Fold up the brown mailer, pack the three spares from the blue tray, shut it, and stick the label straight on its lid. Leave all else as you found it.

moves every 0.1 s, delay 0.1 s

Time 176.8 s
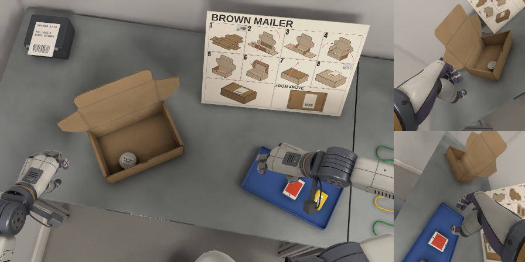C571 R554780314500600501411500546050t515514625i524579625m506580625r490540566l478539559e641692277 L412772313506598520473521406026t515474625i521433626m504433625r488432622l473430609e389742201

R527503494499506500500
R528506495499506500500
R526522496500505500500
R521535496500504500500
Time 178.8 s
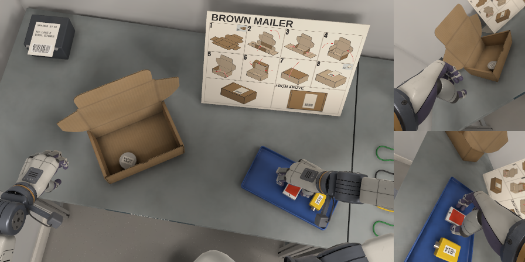C571 R566806312500600500416500555050t515514625i524579625m506580625r490540566l478539559e641702274 L412772313506598520473521406026t515474625i521433626m504433625r488432622l473430609e388743202

hold
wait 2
Rt500505500i500495500m500496500
hold
Rt500505500i500495500m500495500
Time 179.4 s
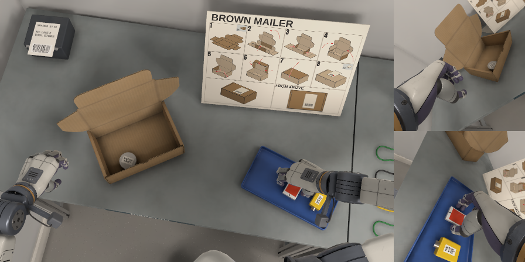C571 R566806312500600500416500555045t515517625i524576625m506577625r490540566l478539559e641702274 L412772313506598520473521406026t515474625i521433626m504433625r488432622l473430609e388743201

Rt500504500i500496500m500496500
Rt500504500i500496500m500496500
Rt500500499i500499500m500496500
Rt500501499m501500500
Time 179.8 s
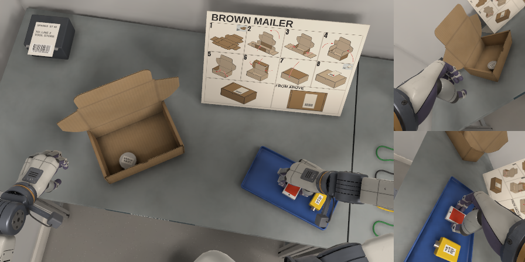C571 R566806312500600500416500555038t515520625i524572625m506573625r490540566l478539559e641702274 L412772313506598520473521406026t515474625i521433626m504433625r488432622l473430609e388743201

Rt500506499i500498500m500499500r500500499
Rt500511498i499496499m500497499r500500497l501501498
Rt501513498i499495499m500495498
Rt501511498r500500497l501501497
